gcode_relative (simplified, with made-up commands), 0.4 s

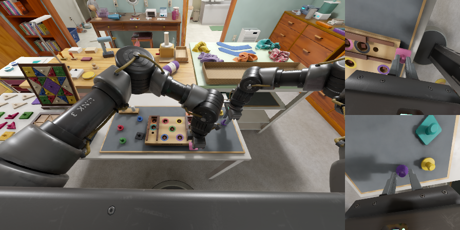R 523 -313 53, 0 0 -100, 100 1 0, 32. L 358 -104 75, 0 0 -100, -100 -3 0, 16. Base. Head 1 53. Camera 125 1 623, 60 1 -80, 2 -100 0

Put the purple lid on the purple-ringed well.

T1 G91 G1 X0.4 Y0.3 Z-4.5 A-0.3 B-0.1 C0.1 S9.5
T2 G91 G1 X23.7 Y0.5 Z-0.5 A0.0 B0.0 C0.0 S9.5
